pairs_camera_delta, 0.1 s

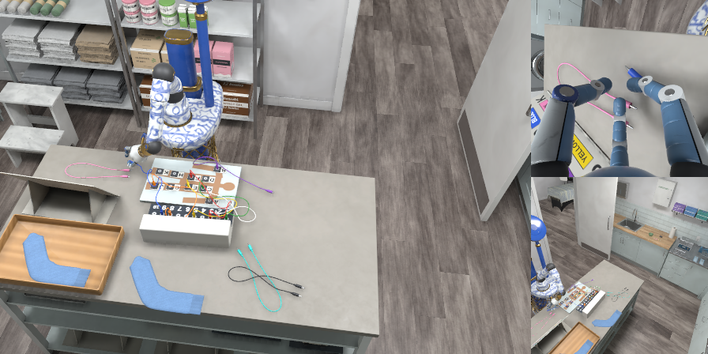R -659 -90 2341, -62 19 76, 61 72 32, 23, tips 0 -20 147, 17 10 147, -17 10 146. Base. Camera 1796, 1 -65 -76

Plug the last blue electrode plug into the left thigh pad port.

position x=-4 y=+0 z=+27 rotation rx=+0.0 ry=-1.0 rz=-1.1 grip=+1 thumb thumb_x=+0 thumb_y=-1 thumb_z=+0 index index_x=+0 index_y=+0 index_z=+0 middle middle_x=+0 middle_y=+0 middle_z=+0 | base forward=+0 left=+0 turn_left=+0.0
